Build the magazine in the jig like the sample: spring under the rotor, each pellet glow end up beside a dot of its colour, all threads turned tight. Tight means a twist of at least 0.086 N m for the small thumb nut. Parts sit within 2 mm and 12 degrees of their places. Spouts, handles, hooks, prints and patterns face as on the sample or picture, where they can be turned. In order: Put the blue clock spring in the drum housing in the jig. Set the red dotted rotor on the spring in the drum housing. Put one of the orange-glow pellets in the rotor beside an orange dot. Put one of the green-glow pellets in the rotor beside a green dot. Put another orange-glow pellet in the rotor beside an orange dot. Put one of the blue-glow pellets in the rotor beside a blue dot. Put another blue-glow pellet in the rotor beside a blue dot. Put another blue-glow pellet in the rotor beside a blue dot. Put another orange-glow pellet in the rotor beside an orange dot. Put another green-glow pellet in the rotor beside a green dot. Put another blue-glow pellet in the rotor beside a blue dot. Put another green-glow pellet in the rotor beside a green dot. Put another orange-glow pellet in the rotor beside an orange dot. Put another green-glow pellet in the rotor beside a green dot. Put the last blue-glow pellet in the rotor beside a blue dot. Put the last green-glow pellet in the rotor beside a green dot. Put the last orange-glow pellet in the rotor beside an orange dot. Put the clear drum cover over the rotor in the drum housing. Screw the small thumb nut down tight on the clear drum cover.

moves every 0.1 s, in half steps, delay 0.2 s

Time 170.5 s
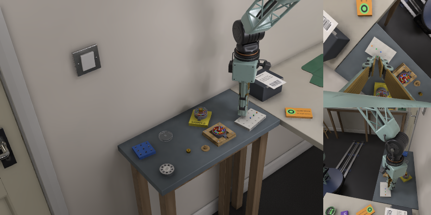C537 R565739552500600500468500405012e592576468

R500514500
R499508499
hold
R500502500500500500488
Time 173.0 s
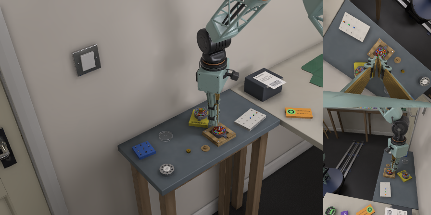C537 R534735532501600500461501408003e573569456

R501508501
R500504500
hold
hold
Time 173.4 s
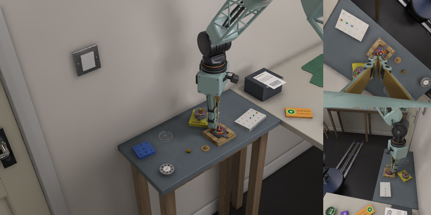C537 R534738532500600499461499408003e572571457

hold
R500500500500500500510
R500500500500500500506
hold
hold
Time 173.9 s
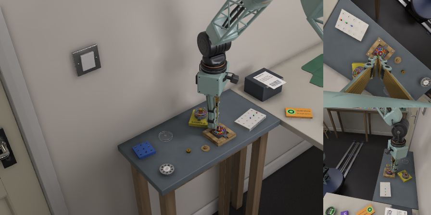C537 R534738532500600500461500408003e572571457

hold
hold
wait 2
R501486501
R503472503
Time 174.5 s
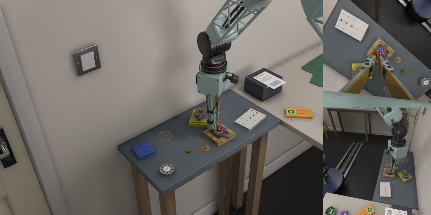C537 R534738532500600500461500408012e572571457

R517464506500498500500
R535468514500496500500
R558476528500496500500
R578484537500496500500
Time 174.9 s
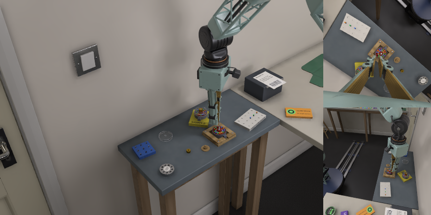C537 R536732533500600500462500408012e574568455

R589496540500496500500
R590502542500496500500
R586506540
R578516537500496497500
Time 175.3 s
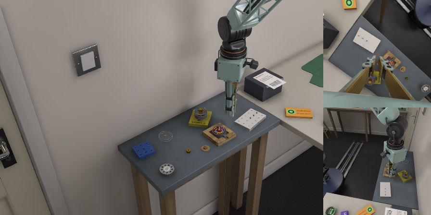C537 R553729540499600500464500407012e584565458

R560528526500496497500
R538538517501496499500
R518540508
R504534502501498499500
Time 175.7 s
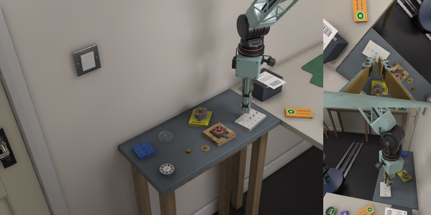C537 R568734547499600499467499406012e594569464

R500520500
hold
hold
hold
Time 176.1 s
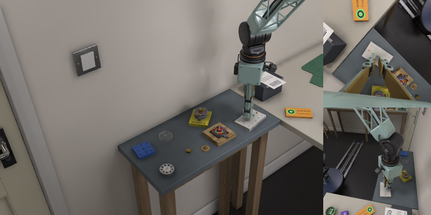C537 R569740548500600500468499405012e595573467

R499508499
R499514499
R500514500
R500508500
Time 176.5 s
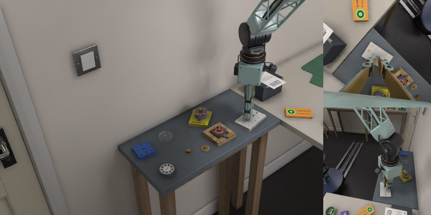C537 R569740548500600500468500405012e594573467

hold
R500500500500500500488
R500500500
hold
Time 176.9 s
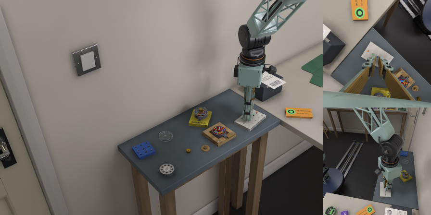C537 R569742548500600500468500405012e594574468

hold
hold
hold
R500484500
R499468499
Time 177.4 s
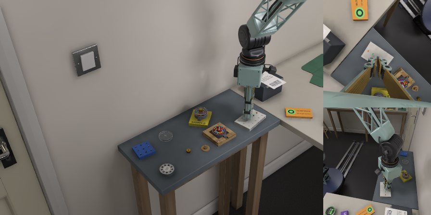C537 R569742548500600500468500405003e594574468

R489452494
R475452488
R453460475
R435474465
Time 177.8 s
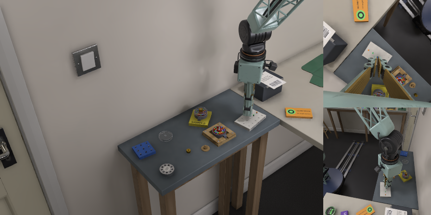C537 R568736547499600500468500405003e594570465

R418490459
R410496453
R406504451
R411504451
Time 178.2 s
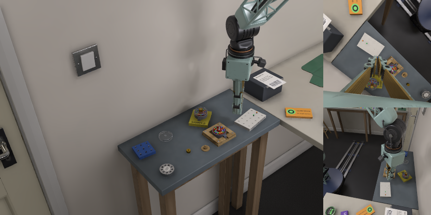C537 R555730541500600500468500405003e587565459

R424512459
R440522468
R465530483
R488528492
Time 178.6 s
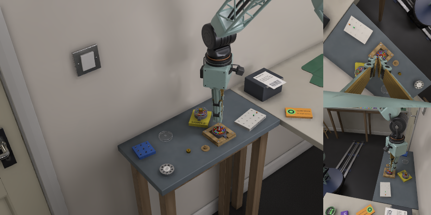C537 R536731531501600500468501405003e574565454

R499520499500500503500
R501514501
R501508501
R500506500
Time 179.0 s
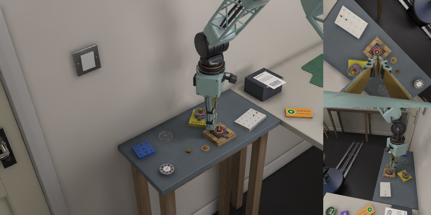C537 R532737528500600500468500405003e571569454

hold
hold
hold
R500500500500500500510
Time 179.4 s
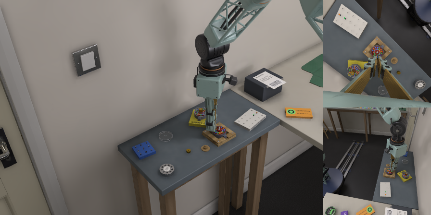C537 R531738528500600500468500405003e571570455

R500500500500500500506
hold
hold
hold
hold
